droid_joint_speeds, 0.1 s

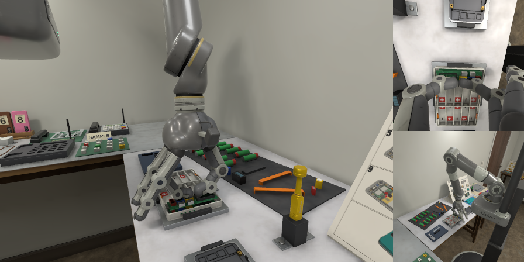R joints -25 60 -28 135 105 24 78, 363 -62 37, -5 -9 -99, -99 14 4, 1, tips 0 -14 158, 30 110 168, 0 10 160, -30 110 168. Torso joints 973. Camera 184 -407 270, 47 85 -24, 87 -49 -3

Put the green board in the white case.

[0.10, 0.14, -0.05, -0.01, 0.15, 0.43, -0.56, 1.00, 0.000, 0.000, 0.000, 0.000, 0.000, 0.000, 0.000, 0.000, 0.000, 0.000, 0.000, 0.000, 0.000]
